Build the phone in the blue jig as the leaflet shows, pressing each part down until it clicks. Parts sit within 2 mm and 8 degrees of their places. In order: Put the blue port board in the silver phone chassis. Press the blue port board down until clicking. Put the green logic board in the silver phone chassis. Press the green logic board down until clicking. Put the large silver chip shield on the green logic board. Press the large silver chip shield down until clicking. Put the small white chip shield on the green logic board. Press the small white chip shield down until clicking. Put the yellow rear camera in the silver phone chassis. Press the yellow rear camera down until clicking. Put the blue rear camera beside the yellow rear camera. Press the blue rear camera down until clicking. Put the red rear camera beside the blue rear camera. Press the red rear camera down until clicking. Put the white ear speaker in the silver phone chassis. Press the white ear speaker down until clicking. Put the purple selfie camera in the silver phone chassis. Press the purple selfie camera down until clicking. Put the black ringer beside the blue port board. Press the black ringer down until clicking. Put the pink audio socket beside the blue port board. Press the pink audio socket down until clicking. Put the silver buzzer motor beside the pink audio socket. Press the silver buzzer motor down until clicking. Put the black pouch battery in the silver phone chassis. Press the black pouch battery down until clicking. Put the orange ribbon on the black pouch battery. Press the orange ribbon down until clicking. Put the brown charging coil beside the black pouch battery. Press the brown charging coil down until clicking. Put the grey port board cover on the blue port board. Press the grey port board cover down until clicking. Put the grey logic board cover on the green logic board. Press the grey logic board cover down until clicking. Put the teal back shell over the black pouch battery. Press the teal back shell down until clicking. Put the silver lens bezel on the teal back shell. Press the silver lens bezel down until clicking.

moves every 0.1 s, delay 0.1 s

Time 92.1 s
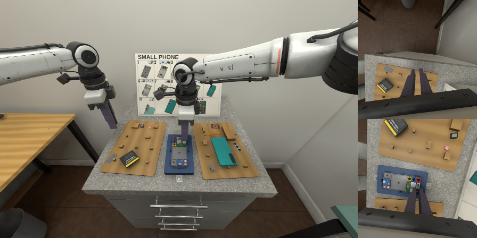C540 R507599335500600500501500600010e567511295 L435591345500600500474499597014e395521281 E500540

hold
hold
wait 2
R500498500501501500500
R500495501
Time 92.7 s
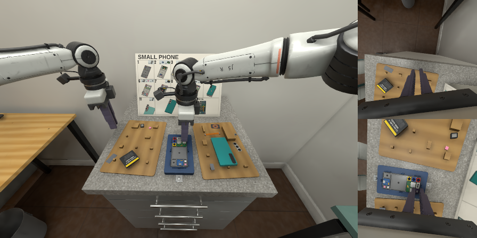C540 R507599335500600500501500600015e567511295 L435591345500600500474499597014e395521281 E500540

R501496505
R501500509
R500503507
R500503503
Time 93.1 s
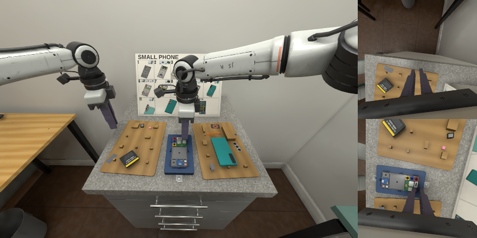C540 R508598337500600501502499600015e567511295 L435591345500600500474499597014e395521281 E500540

R500506501
R500510500
R500514500
R500517500
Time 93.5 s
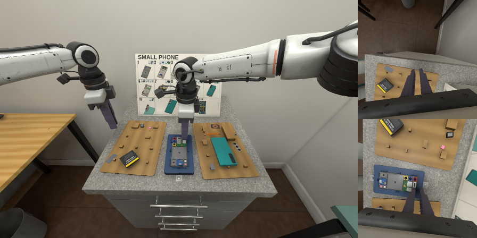C540 R508599339500600501502499600015e566512296 L435591345500600501474499597014e395522282 E500540

R500518500
R500516500
R500510500
R500503500
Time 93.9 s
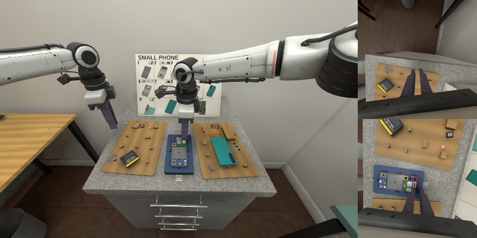C540 R508599339499600501502499600015e566513296 L435591345500600501474499597014e395522282 E500540

R500498500
R500496500
R500496500
R500498500
